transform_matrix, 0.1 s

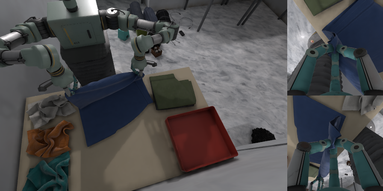R 470 -74 254, 3 0 -100, -100 -2 -3, 6, tips 0 -18 144, 9 0 146, -5 -2 146. L 380 300 151, 0 0 -100, 100 0 0, 5, tips 0 11 146, 9 -5 146, -9 -5 145. Base. Camera 886 153 897, -41 16 -90, 27 96 5
right matrix: 0.021 -0.999 0.027 0.470 -1.000 -0.021 -0.001 -0.074 0.002 -0.027 -1.000 0.254; gripper: 0.006; thumb: 0.000 -0.018 0.144; index: 0.009 0.000 0.146; middle: -0.005 -0.002 0.146
left matrix: -0.001 1.000 0.000 0.380 1.000 0.001 -0.003 0.300 -0.003 0.000 -1.000 0.151; gripper: 0.005; thumb: 0.000 0.011 0.146; index: 0.009 -0.005 0.146; middle: -0.009 -0.005 0.145
base: 0.000 0.000 0.000

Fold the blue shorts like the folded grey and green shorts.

right matrix: 0.030 -0.998 0.050 0.498 -1.000 -0.030 -0.001 -0.072 0.003 -0.050 -0.999 0.238; gripper: 0.025; thumb: 0.000 0.002 0.133; index: -0.023 -0.013 0.120; middle: 0.028 -0.016 0.117
left matrix: -0.001 1.000 0.002 0.397 1.000 0.001 -0.001 0.302 -0.001 0.002 -1.000 0.143; gripper: 0.026; thumb: 0.000 -0.015 0.130; index: -0.022 0.012 0.120; middle: 0.020 0.011 0.121
